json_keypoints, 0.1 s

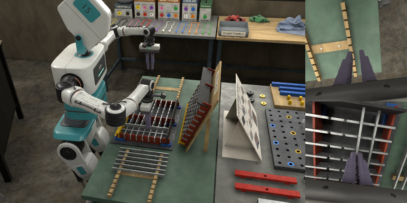R 413 -99 68, 1 0 -100, -8 -100 0, 4. L 350 421 162, 0 0 -100, -100 7 0, 18. Base. Camera 643 -1403 1082, -13 83 -54, 99 14 -2
{"right": {"points": [412.7, -98.3, 188.0, 414.3, -86.5, 67.9, 412.4, -110.7, 68.0]}, "left": {"points": [350.0, 420.3, 281.7, 331.3, 422.0, 161.7, 369.1, 419.2, 161.7]}, "base": [0.0, 0.0, 0.000]}

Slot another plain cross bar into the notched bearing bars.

{"right": {"points": [413.0, -99.2, 178.0, 414.2, -89.5, 57.9, 412.7, -109.7, 58.0]}, "left": {"points": [349.9, 419.9, 281.7, 331.3, 421.9, 161.7, 369.1, 419.1, 161.8]}}
